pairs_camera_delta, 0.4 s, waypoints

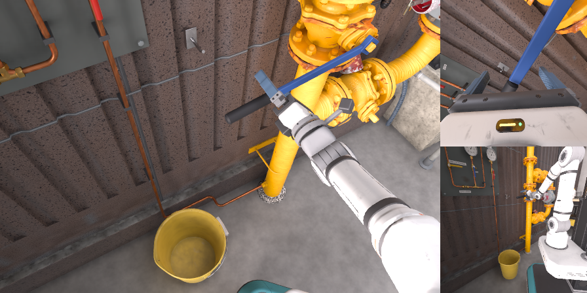R 121 -135 749, -43 -75 50, 58 19 79, 110. Camera 1568, 2 -54 -84

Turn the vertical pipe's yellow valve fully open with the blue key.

position x=-32 y=+13 z=-5 rotation rx=+9.1 ry=+14.7 rz=-2.0
